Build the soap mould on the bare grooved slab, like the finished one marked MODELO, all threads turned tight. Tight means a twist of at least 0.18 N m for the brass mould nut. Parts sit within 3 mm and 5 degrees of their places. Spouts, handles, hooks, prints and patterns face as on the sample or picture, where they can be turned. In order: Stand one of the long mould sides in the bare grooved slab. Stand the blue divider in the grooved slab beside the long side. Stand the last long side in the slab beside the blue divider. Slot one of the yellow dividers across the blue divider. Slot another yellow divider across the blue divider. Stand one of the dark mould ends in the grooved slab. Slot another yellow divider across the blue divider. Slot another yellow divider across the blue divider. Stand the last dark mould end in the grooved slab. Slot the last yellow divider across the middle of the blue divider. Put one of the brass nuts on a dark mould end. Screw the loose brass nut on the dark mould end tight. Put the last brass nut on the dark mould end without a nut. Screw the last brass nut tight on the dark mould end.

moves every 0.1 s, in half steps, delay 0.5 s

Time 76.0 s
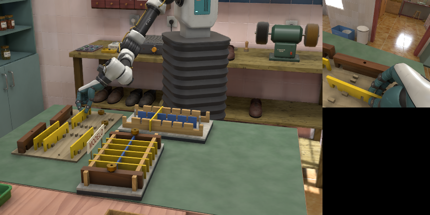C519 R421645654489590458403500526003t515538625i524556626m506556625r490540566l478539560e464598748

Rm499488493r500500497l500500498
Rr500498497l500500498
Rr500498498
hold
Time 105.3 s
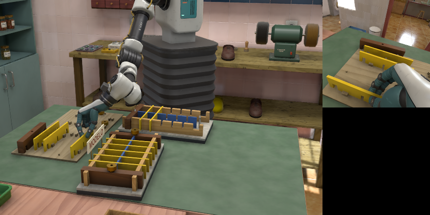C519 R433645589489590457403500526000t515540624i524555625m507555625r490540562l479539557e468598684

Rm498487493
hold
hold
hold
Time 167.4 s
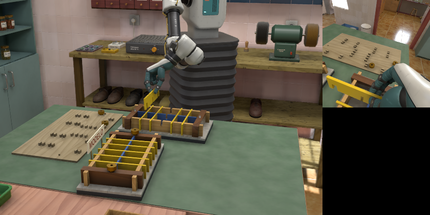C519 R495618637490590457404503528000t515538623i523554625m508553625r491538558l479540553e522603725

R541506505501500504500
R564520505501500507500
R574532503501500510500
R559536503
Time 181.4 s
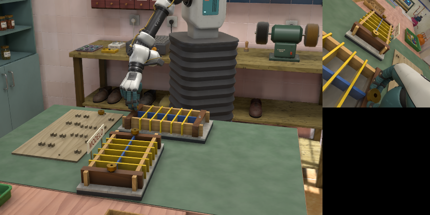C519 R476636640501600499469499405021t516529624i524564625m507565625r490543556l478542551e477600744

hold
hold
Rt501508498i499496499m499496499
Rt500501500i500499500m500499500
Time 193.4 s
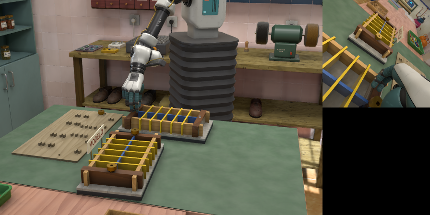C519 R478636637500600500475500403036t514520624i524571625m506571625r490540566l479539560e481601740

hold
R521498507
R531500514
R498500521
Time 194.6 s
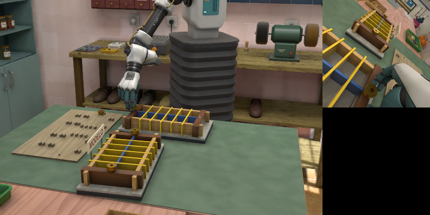C519 R472636642500600500475500403034t515523624i524573626m506571625r490540566l479539560e473598746

R439496526
R442498495
R473498470
R527496465
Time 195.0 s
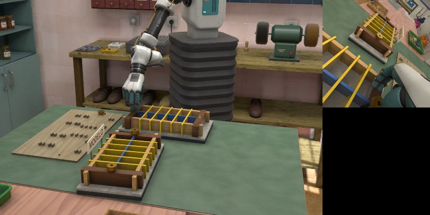C519 R480636637500600500475500403035t514521624i524571625m506571625r490540566l479539560e482601741

R564496476
R561496507t502501500
R529496533t504505499
R476500541
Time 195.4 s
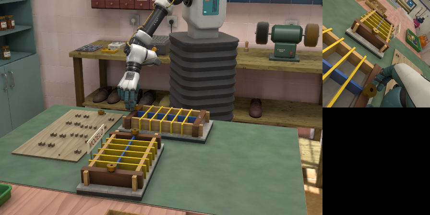C519 R472636642500600500475500403034t515523625i524573626m506571625r490540566l479539560e472598746

R440498525
R442498495
R475498472t499499501
R527494465
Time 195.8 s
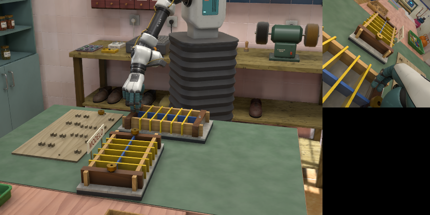C519 R480636637500600500475500403035t514521625i524571625m506571625r490540566l479539560e482601741

R564496476
R559496506t502502500
R529496533t505506499
R476498541t502502499
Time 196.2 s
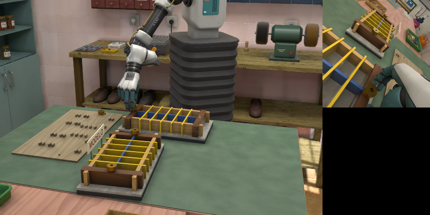C519 R472637642500600500475500403034t516523624i524573626m506571625r490540566l479539560e473598746

R440498525
R441500497t499499500
R472498472
R527494465
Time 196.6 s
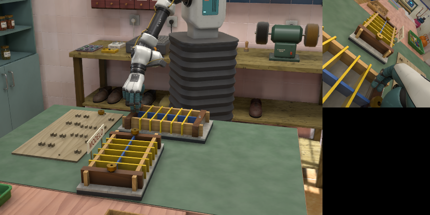C519 R480636637500600500475500403036t514520625i524571625m506571625r490540566l479539560e482601741

R564496476
R561496507
R529496533t505506500
R477498539t502502500
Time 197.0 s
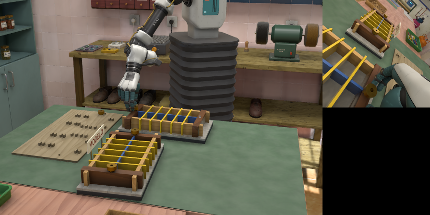C519 R472637642500600500475500403034t515523624i524573626m506571625r490540566l479539560e473598746

R440498525
R441500497
R475498472t499500500
R527494465
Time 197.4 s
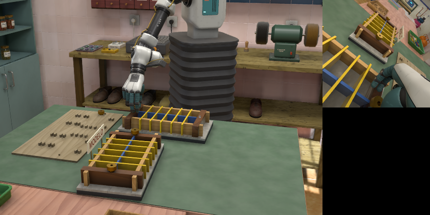C519 R480636637500600500475500403036t514520624i524571625m506571625r490540566l479539560e482601741

R564496476
R559496506t503501500
R528496531t505505500
R476498541t502502500
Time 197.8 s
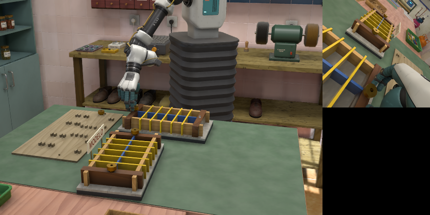C519 R472637642500600500475500403035t516522624i524573626m506571625r490540566l479539560e473598746

R440498528t500501500
R443498497
R475498472
R527494462
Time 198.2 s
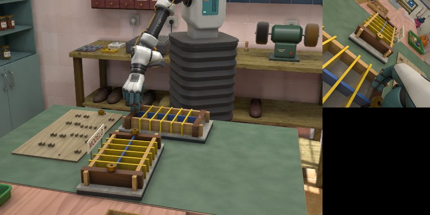C519 R480636637500600500475500403035t514521624i524571625m506571625r490540566l479539560e482602741

R560496475
R541496502
R498496521t505506499
R481498521t501502500
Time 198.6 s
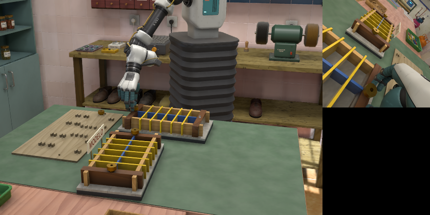C519 R472637642500600500475500403035t515522624i524573626m506571625r490540566l479539560e473598746

hold
R500496503
hold
Rt500505500i500495500m500496500
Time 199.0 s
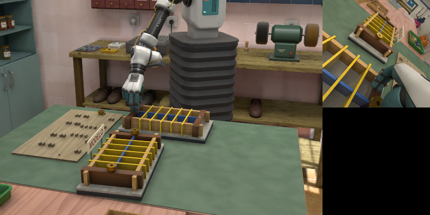C519 R478637637500600500475500403036t514520625i524571625m506571625r490540566l479539560e481601741

hold
Rt500506500i500495500m500496500
Rt500505500i500495500m500496500
Rt500500499i500495500m500496500
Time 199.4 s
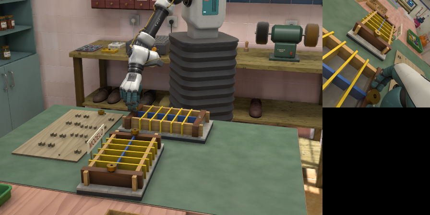C519 R476637640500600500475500403034t515522625i524571625m506571625r490540566l479539560e477600743

Ri500497500m500500501
Rt500512497i499496498m500496498r500500499l500500499
Rt502523493i498492497m500492496r500500497l500500497
Rt502523493i499491497m500491496l501500497
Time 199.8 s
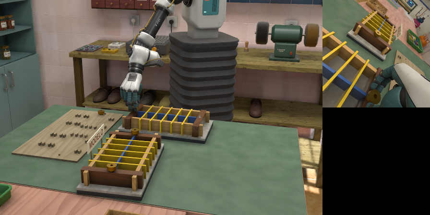C519 R476637640500600500475500403025t515527625i524567625m506567625r490540566l479539560e477600743

Rt502522493i499491497r500500497
Ri499490497m499490496r500500497l501501497
Rt502522493
Rr500500497
R501496501500502500500t503526490i498488496m500488495r500500497l500500498
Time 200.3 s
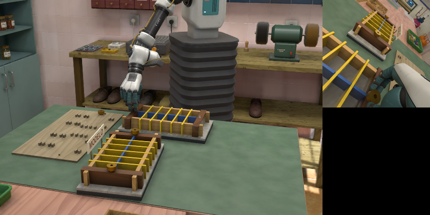C519 R476637640500600500475500403021t515528624i524564625m506565625r490540565l479539559e477600743

R500496500500514500500t503527490l500500498
R500496500500524500500r499500497l500500498
R503496500501530501500i497488496r499501498l500501498
R503496500501532501500
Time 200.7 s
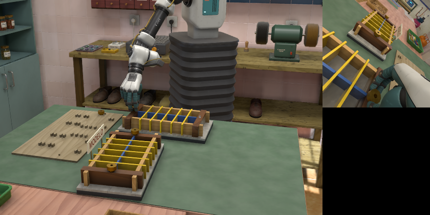C519 R476637640500600500475500403020t515529624i524563625m506565625r491540561l479540555e477600743

R501496501500532500500
R501496501499532501500r500501499l500501499
R501496501499532501500
R501496501500532500500
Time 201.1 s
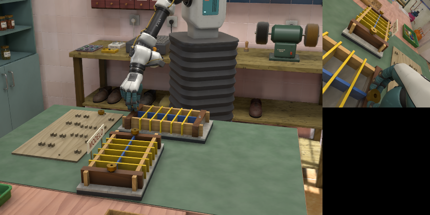C519 R476637640500600500464500407019t515530624i525563625m506565625r490540558l479540552e479601743

R501496501500530500500r500502499
R501496501501530501500
R501496501501532501500
R501496501500532500500
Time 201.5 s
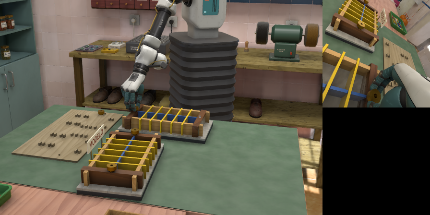C519 R476637640500600500444500417020t515530624i524563625m506565625r490541557l479541551e486603740

R501496501500530500500
R501496501500530500500
R500496503500532500500
R500496503499532501500
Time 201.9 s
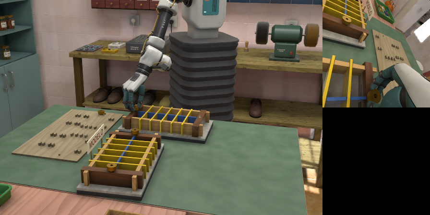C519 R476637640500600500427500432020t515530624i524563625m506565625r490543556l478542551e492604737

R501496501500530500500
R501496501500530500500
R500496503501532501500
R500496503501532501500
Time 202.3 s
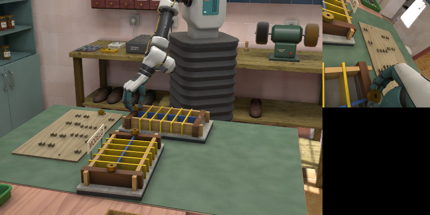C519 R476637640500600500413501450020t515530624i524563625m506565625r490543556l478542551e498604732

R500496503500530500500
R501494504500530500500
R501496504500532500500
R501496501500532500500
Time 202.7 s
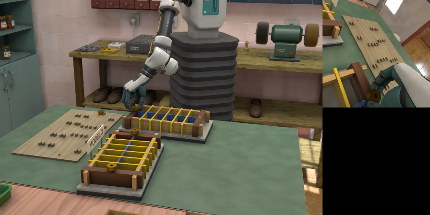C519 R476637640500600500404500471020t515530624i524563625m506565625r490543556l478542551e502602727

R503494503500530500500
R501494504500530500500
R501496504500532500500
R501496504500532500500
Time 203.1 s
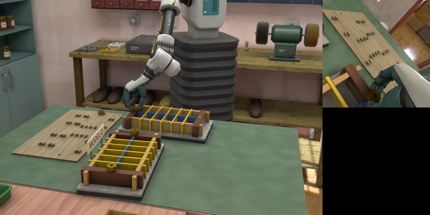C519 R476637640500600500400500493020t516530624i524563625m506565625r490543556l478542551e506599722

R503494503500532500500
R503494503500530500500
R501496504500530500500
R501496504500530500500
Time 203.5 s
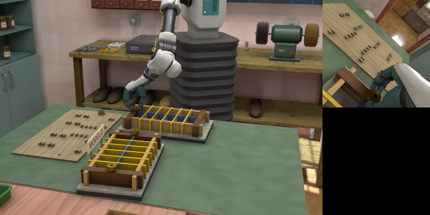C519 R476637639500600500401500516020t516530624i524563625m506565625r490543556l478542551e509595717

R501496504500532500500
R501494504500530500500
R501494504500518500500
hold
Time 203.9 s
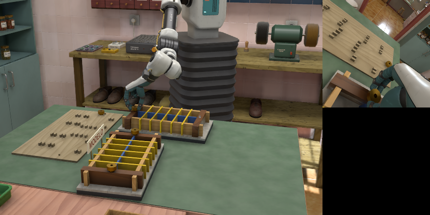C519 R476637639500600500407500538020t516530624i524563625m506565625r490543556l478542551e511590711

hold
Rt501520494i498490497m500490496
Rt500507498i499497499m500497499
Rt500499500i500501500m500501500
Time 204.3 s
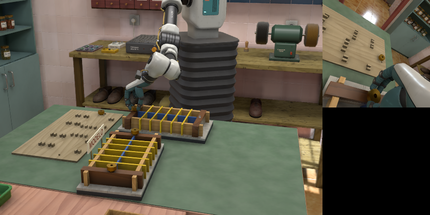C519 R476637639500600500418500557020t516530624i524563625m506565625r490543556l478542551e513583705

Rt500497500i500503500m500503500
Rt500495500i500505500m500505500
R503496503t499492500i500508500m500508500r500500503l500499504
Ri500507500m500505500r500499504l500499503
Rt500496500i500504500m500502500r500498507l501498506
Rt500499500r500499504l500499503
Rr500501504l500500503
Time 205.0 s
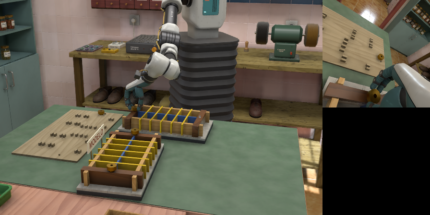C519 R476637640500600500418500557025t516527624i524566625m506568625r490543556l478542551e513582704

Rr500500502l500500502
Rr500500502
Rl500500502
Rr500499501l500500501
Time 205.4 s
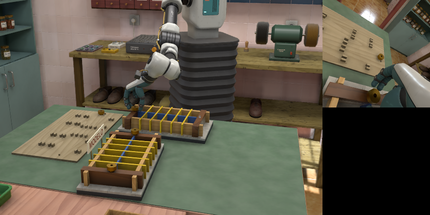C519 R476637640500600500418500557038t515520624i524573625m506573625r490541561l479540555e513581704

Rr500499501
Rr500499501l501499501
R499496504
Rr500500501
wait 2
R501496504500494500500
R501494504500486500500
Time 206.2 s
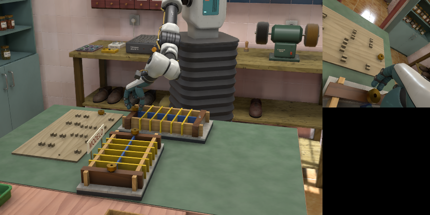C519 R476637639500600500418500557038t515520624i524573625m506573625r490540565l479539559e513581704

R501496504500476500500
R501496504500468500500
R503496503499464501500
R503496503499462501500
R503498503500462500500
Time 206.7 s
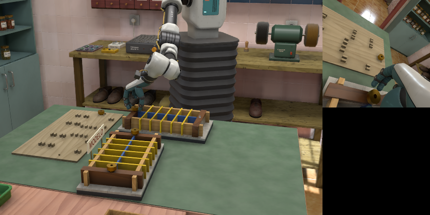C519 R476637640501600500417500556038t515520624i524573625m506573625r490540566l479539560e512582705

R500496503500462500500
R500496503500462500500
R500496503500460500500
R501496501500460500500
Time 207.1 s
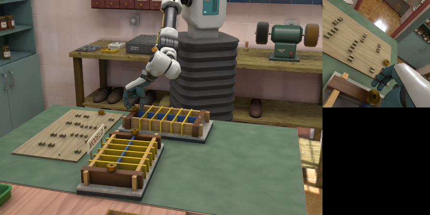C519 R476637640500600500407500538038t515520624i524573625m506573625r490540566l479539560e511589710

R501496501500462500500
R503498503500462500500
R503496503500462500500
R500496503497462500500
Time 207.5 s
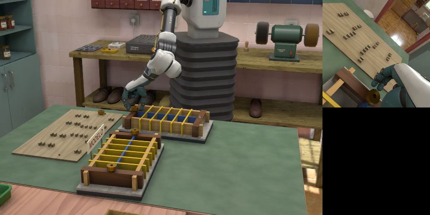C519 R476637640500600500401500511038t515520624i524573625m506573625r490540566l479539560e508596717

R500496503497462500500
R501496504500460500500
R503496503500460500500
R501496501500462500500
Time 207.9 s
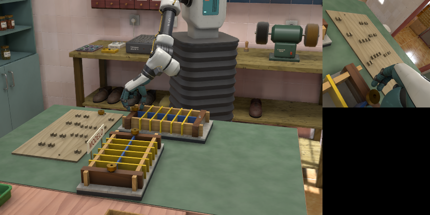C519 R476637640500600501402500482038t515520624i524573625m506573625r490540566l479539560e505600724

R501498501500462500500
R501496501500462500500
R501496501499462499500
R501496501499462499500
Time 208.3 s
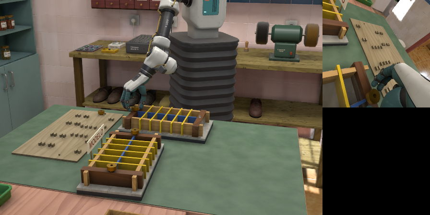C519 R476637640500600500411500455038t515520624i524573625m506573625r490540566l479539560e499604731

R501496501500462500500
R501496501500460500500
R501496501500460500500
R501498504500462500500
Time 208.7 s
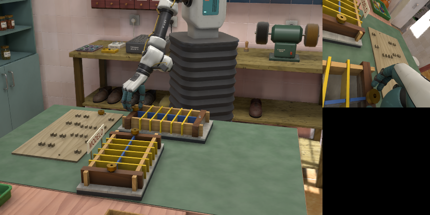C519 R476637640499600501427500432038t515520624i524573625m506573625r490540566l479539560e493604736

R503496503499466499500
R501496501499474499500
R501496501500482500500
hold
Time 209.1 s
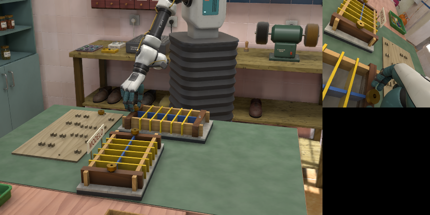C519 R476637640499600501448500414038t515520624i524573625m506573625r490540566l479539560e485603740

hold
hold
hold
hold
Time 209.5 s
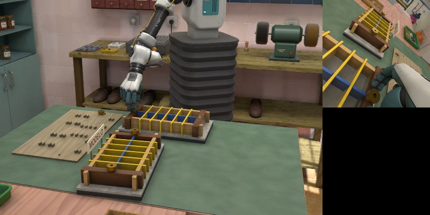C519 R476637640500600500471500404038t515520624i524573625m506573625r490540566l479539560e478600743

R500498500
hold
R503496500
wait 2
Rt500505500i500495500m500496500
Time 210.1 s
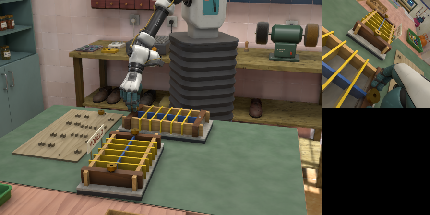C519 R476637640500600500474500403038t515520624i524573625m506573625r490540566l479539560e477600743

hold
Rm500496500
Rt500504500i500495500m500496500
Rt500504500i500495500m500496500
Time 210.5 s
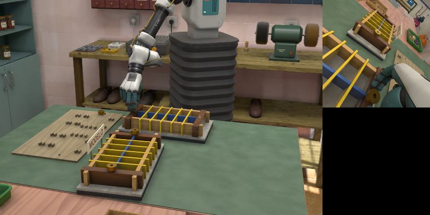C519 R476637640500600500474500403038t515520624i524573625m506573625r490540566l479539560e477600743

Rm500496500
Rt500499500i500495500m500496500
Ri499500500m500495500
Rt500506499i499497499m500498499
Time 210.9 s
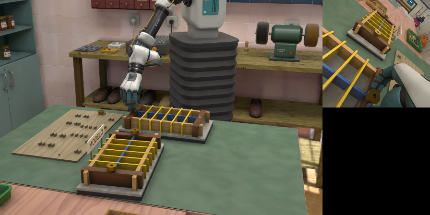C519 R476637640500600500474500403029t515525624i524568625m506569625r490540566l479539560e477600743

Rt501518495i498493497m500495497r500500498l500501498
Rt502527491i498488496m500491495r500500497l501500497
hold
Rm499490496r500500497l501500497
Ri499488496r500500497
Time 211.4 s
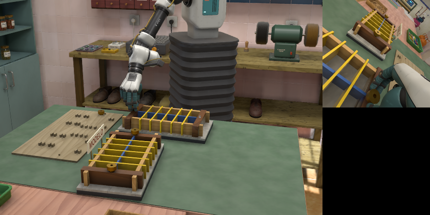C519 R476637640500600500474500403024t515525625i524564626m506564625r490540566l479539560e477600743

Rt503525492i499487496m499489496l500500497
Rt503525491r500500497l500500498
Rt503526491i498487496l500500498
R501496501500502500500t503527490m500489495r499500497l500501498
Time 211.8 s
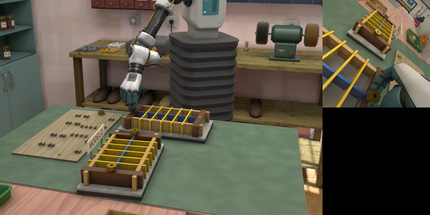C519 R476637640500600500474500403021t515528624i523564625m506564624r490540564l479539557e477600743

R501496501500512500500
R503496500500524500500
R503496500500530500500r500501499l500501499
R503496500500532500500
R500496500500532500500
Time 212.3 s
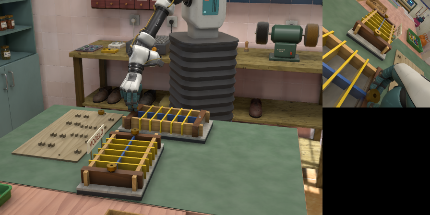C519 R476637640500600500474500403020t515528624i524564625m505563625r491540560l479539554e477600743

R500496500500532500500r500501499l500501499
R500496503500530503500t504525492i498489497m500489496
R500496503500530503500t504527490i498489496m500488495r500501499
R500496503500532500500
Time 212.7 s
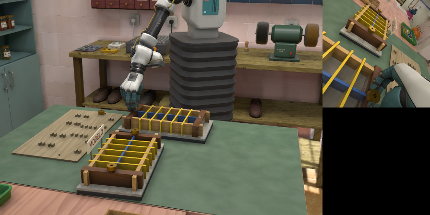C519 R476637640500600500461500408020t515528624i524563625m506564625r490540558l479540552e481602742

R500496503500532500500
R500496503500532500500r499502499
R500496503500532500500
R499496504501532501500
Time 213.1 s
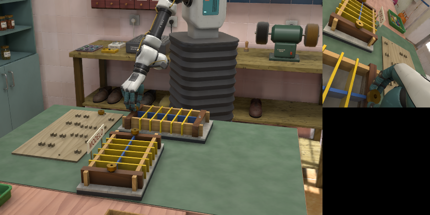C519 R476637640500600500441500419019t514529624i524562625m506564625r490541557l478542551e488604739

R500496503501532501500
R500496503500532500500
R500496503500530500500
R500496503500530500500
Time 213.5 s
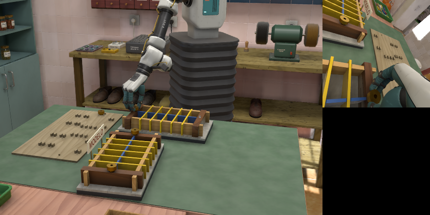C519 R476637639500600500425500434019t513529624i525562625m507565625r490542556l478542551e494604736

R500496503500532500500t505527490i497489496m499487494
R500496503500532500500
R500496503500532500500
R500496506500530500500
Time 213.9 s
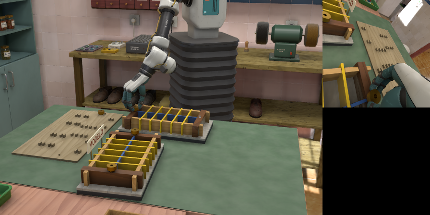C519 R476637639500600500412500453019t514529624i525562625m507565625r489543556l478542551e499603731

R500496506500532500500
R500496506501532501500
R501496504501530501500
R500496506500524500500
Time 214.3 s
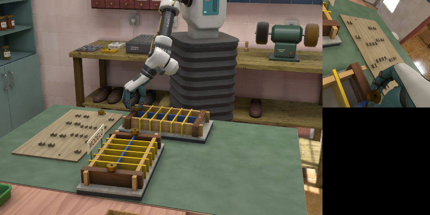C519 R476637639500600500403500474019t514529624i524562625m506565625r489543556l478542551e503601726

R501496507500516500500t507527490m499486494
R501496507500512500500
R501496507500512500500
R501496507500512500500
